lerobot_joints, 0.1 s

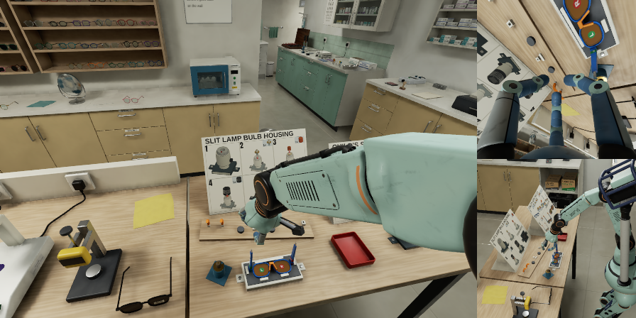R joints -24 11 113 -9 27 -97, 472 198 152, 36 13 -92, -58 81 -12, 28, tips 0 -22 147, 19 11 147, -19 11 147. Torso joints 289. Base. Camera 60 216 659, 83 6 -56, 8 -100 0
{"j1.pos": -23.5, "j2.pos": 11.1, "j3.pos": 113.4, "j4.pos": -9.1, "j5.pos": 26.6, "j6.pos": -96.8, "grip.pos": 20, "thumb_x.pos": 0.0, "thumb_y.pos": -22.3, "thumb_z.pos": 146.9, "index_x.pos": 19.0, "index_y.pos": 11.2, "index_z.pos": 146.6, "middle_x.pos": -19.2, "middle_y.pos": 11.2, "middle_z.pos": 147.0, "t1.pos": 289.0, "forward.pos": 0.0, "left.pos": 0.0, "turn_left.pos": 0.0}

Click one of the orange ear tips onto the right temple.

{"j1.pos": -27.5, "j2.pos": 17.0, "j3.pos": 107.5, "j4.pos": -15.4, "j5.pos": 26.8, "j6.pos": -85.6, "grip.pos": 20, "thumb_x.pos": 0.0, "thumb_y.pos": -22.5, "thumb_z.pos": 146.5, "index_x.pos": 19.1, "index_y.pos": 11.2, "index_z.pos": 146.7, "middle_x.pos": -19.1, "middle_y.pos": 11.2, "middle_z.pos": 147.0, "t1.pos": 289.0, "forward.pos": 0.0, "left.pos": 0.0, "turn_left.pos": 0.0}
